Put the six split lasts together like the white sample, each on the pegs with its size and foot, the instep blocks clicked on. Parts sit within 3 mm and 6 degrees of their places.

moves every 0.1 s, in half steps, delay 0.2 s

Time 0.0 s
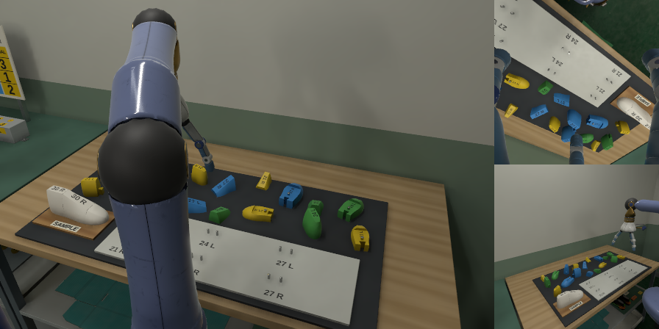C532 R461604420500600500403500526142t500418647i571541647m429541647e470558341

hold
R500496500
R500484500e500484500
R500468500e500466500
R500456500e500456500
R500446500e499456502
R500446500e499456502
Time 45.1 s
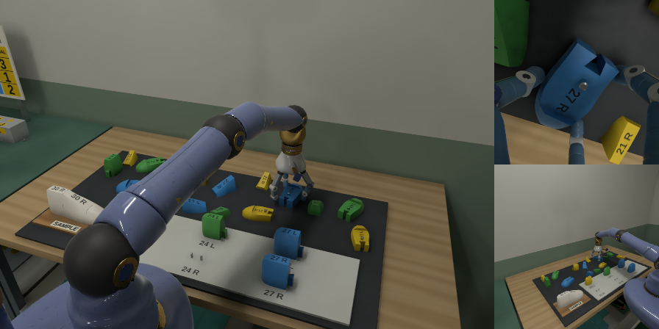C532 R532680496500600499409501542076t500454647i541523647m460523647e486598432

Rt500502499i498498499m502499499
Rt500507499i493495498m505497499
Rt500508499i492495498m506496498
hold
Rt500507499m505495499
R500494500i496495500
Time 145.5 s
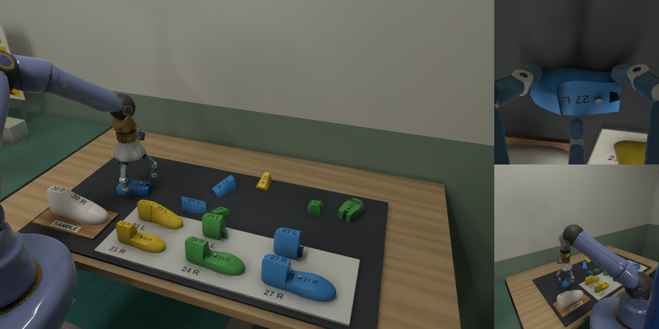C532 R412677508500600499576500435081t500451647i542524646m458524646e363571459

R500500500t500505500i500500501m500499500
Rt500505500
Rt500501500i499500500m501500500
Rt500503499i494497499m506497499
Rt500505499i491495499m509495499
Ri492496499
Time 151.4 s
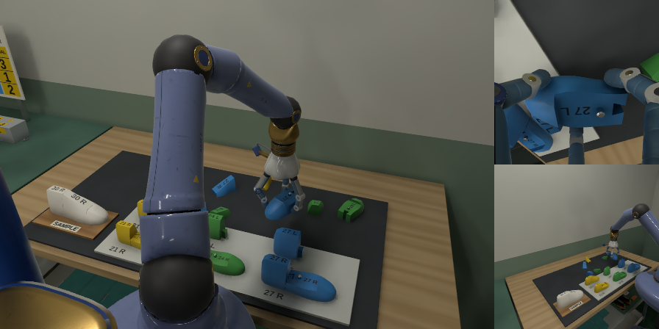C532 R523658455501600500595499530069t500460646i536521646m460523647e473551406

R539498448498406499500
R540498446498406499500
R538498445499406497500
R537498447501408498500
R539498448501408498500
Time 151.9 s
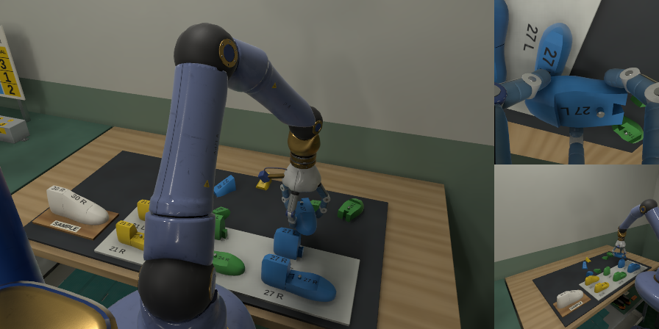C532 R533658441502600500539500592069t500460646i536521646m460523647e484545397

R538498450498410499500
R535500453498414499500
R528502463501434498500
R520506473501454498500
R509524486500476500500
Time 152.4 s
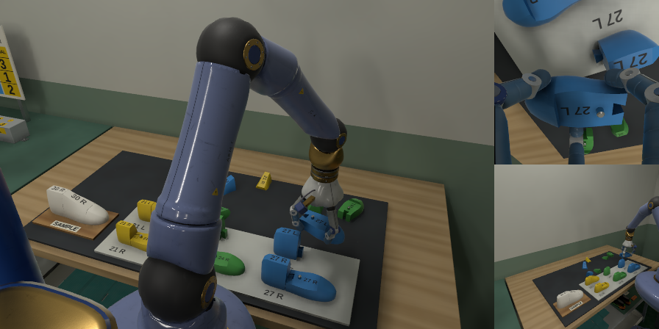C532 R542658428502600501459499591069t500460646i536521646m460523647e493542388

R503546497
R500550500
R500538500
R498520499
hold
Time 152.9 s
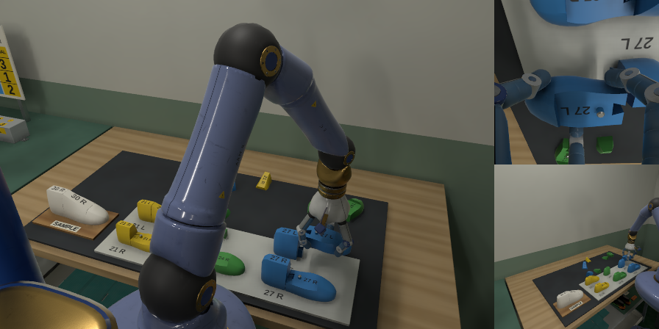C532 R545666424502600502440499580069t500460646i536521646m460523647e499544389

hold
hold
hold
R496500501t500505499i494499499m513492497
R491502501497500501500t500508498i490497498m517490496
R487504502i489496498
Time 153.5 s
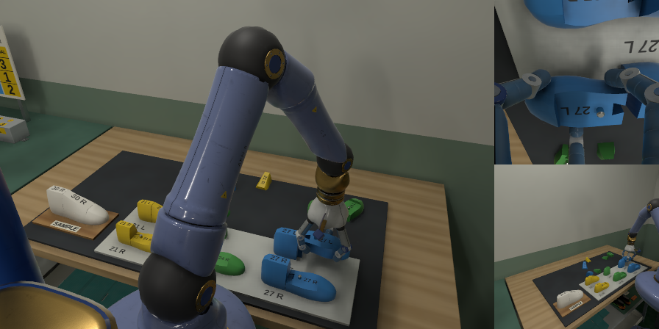C532 R545668424502600502441499581069t500460646i536521646m460523647e500545390

R485506501497500501500i489497498m516490496
R489504501m515491497
R494504500
hold
hold
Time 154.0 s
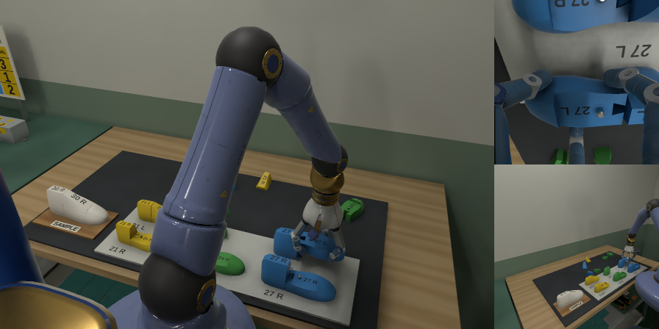C532 R542670425501600501441500581067t500461646i535520646m460523646e499546391

Ri491498499
hold
hold
R499500502
R501502503e495504509
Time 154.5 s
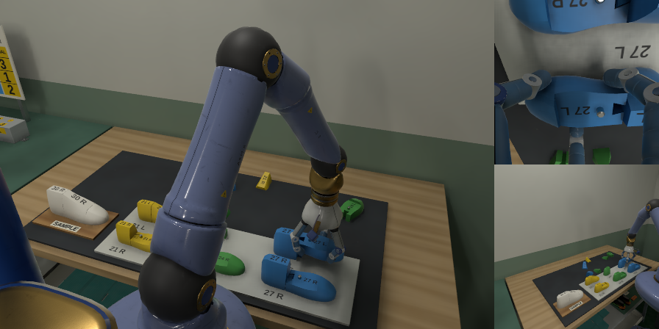C532 R542670425501600501441500581067t500461646i535520647m460523646e499546391

R501506503
R500508500
R501512498
R500516500t499507499i491499499m515490497
R499522502
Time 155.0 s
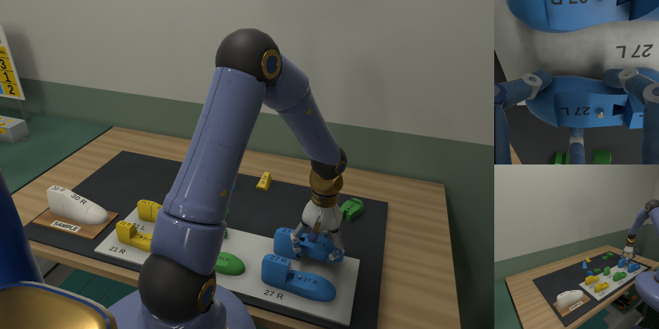C532 R542672425501600501441500581067t500461646i535520647m461523646e498546393

R500524500
R498522499
R500516500
Ri491500498
hold
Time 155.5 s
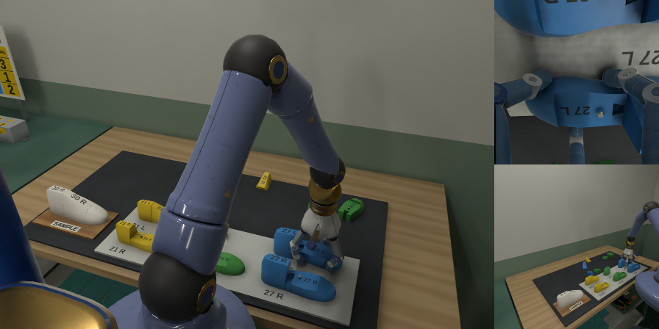C532 R542677425501600501441500581067t500461646i535520647m460522646e501549396

R500502500
hold
Rt500505499i493500499m511492498
Rt500502500i498500500m504497500
Rt500499500i501500500m499500500
Ri501501500m499501500
Rt500498500i502501500m499501500
Rt500497500i502502500m498501500
Rt500492500i506504500m495503500
Rt500489500i507504500m494503500
Rt500493500m497502500
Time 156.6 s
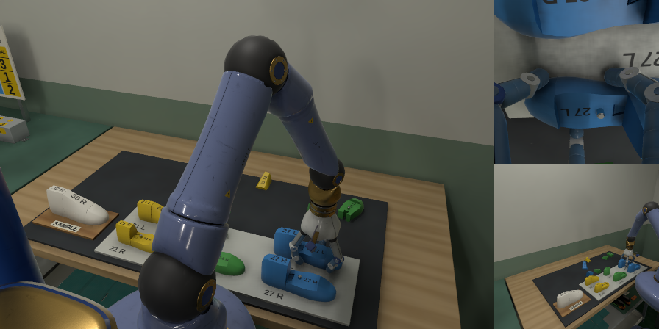C532 R542678425501600501441500581073t500458646i537521647m458524647e501550396

Rm501500500
R500498500m503499500
R500486500m503498500
R500468500
R501438498m501499500
